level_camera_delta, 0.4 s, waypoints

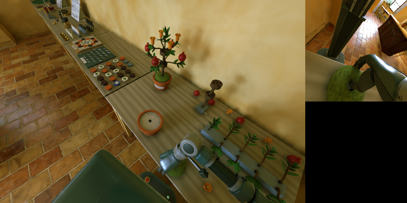R 84 655 82, 9 100 5, -88 10 -46, 42, tips 15 19 124, 24 77 125, 6 76 125, -10 41 57, -21 40 52. Base. Camera 1512, 0 79 61, 100 0 0

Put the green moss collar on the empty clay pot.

R488471513500499500485t501512498i499494499m500492498r500502499l500501499 B500500500
